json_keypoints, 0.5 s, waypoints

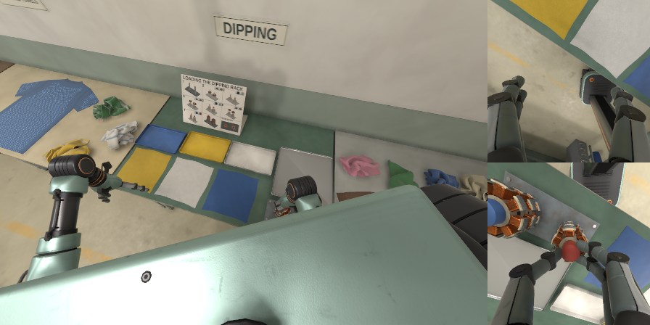R 247 -237 146, 0 0 -100, -1 100 0, 17, tips 0 -17 146, 12 18 147, -12 16 147. L 430 402 233, 0 0 -100, 0 -100 0, 126, tips 0 75 145, 12 -74 147, -12 -74 147. Base. Camera 116 -14 874, 47 -11 -88, -23 -97 0
{"right": {"points": [247.1, -236.5, 266.0, 246.8, -255.4, 146.0, 246.5, -218.3, 145.9], "thumb": [0.0, -16.8, 145.6], "index": [11.5, 18.3, 146.7], "middle": [-11.5, 16.3, 146.6]}, "left": {"points": [430.4, 401.8, 353.0, 430.1, 328.8, 232.9, 430.1, 474.9, 233.0], "thumb": [0.0, 75.1, 145.5], "index": [11.5, -74.1, 146.5], "middle": [-11.5, -74.1, 146.5]}, "base": [0.0, 0.0, 0.000]}

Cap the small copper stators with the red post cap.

{"right": {"points": [246.9, -236.4, 258.6, 246.6, -247.6, 138.6, 246.4, -225.8, 138.6], "thumb": [0.0, -0.1, 138.6], "index": [11.5, 3.0, 141.4], "middle": [-11.5, 3.0, 142.2]}, "left": {"points": [429.9, 402.0, 353.1, 429.6, 329.1, 233.1, 429.6, 475.2, 233.2]}, "base": [0.0, 0.1, 0.000]}
